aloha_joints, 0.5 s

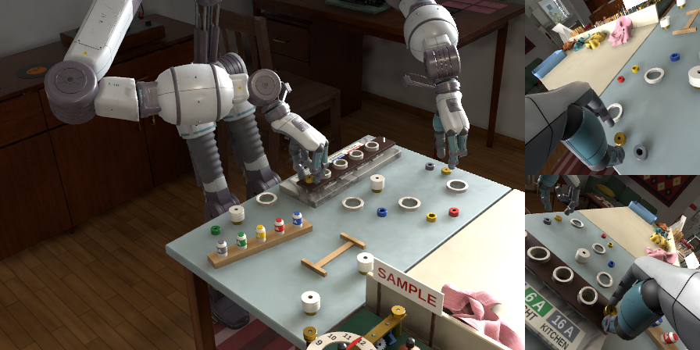R joints 44 56 -64 124 21 -65 60, 537 -173 852, 0 0 -100, 98 18 0, 9, tips 22 37 153, 23 78 155, 9 55 79. L joints 61 44 -71 92 50 -45 20, 724 161 829, 0 0 -100, -86 50 0, 24, tips 22 -27 153, 23 -88 155, 8 -54 93. Torso joints 550. Base. Camera 1504 -1176 1673, -65 57 -51, 68 73 -6
[1.066, 0.776, -1.234, 1.606, 0.871, -0.794, 0.357, 0.20, 0.022, -0.027, 0.153, 0.023, -0.088, 0.155, 0.008, -0.054, 0.093, 0.768, 0.973, -1.119, 2.156, 0.368, -1.128, 1.041, 0.08, 0.022, 0.037, 0.153, 0.023, 0.078, 0.155, 0.009, 0.055, 0.079, 0.550, 0.000, 0.000, 0.000]

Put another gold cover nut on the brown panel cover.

[1.064, 0.765, -1.241, 1.586, 0.866, -0.781, 0.355, 0.23, 0.022, -0.025, 0.153, 0.022, -0.091, 0.155, 0.008, -0.054, 0.093, 0.768, 0.973, -1.119, 2.156, 0.368, -1.128, 1.041, 0.00, 0.022, 0.046, 0.151, 0.025, 0.068, 0.153, 0.009, 0.055, 0.079, 0.550, 0.000, 0.000, 0.000]
